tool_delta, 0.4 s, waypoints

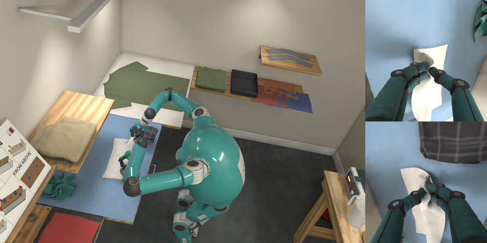R -131 1460 1528, -39 92 5, 91 39 -13, 0, tips 0 -8 146, 12 9 147, -12 10 147. L -157 1452 1253, -39 92 6, -91 -40 14, 0, tips 0 14 145, 12 -3 146, -12 -2 147. Base. Camera 2351, 8 64 76, 99 -13 0

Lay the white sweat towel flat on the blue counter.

R500562511485500500500t500518491i500488495m500488495 L500436515515500500500t500485493i500511495m500514493 B500500500
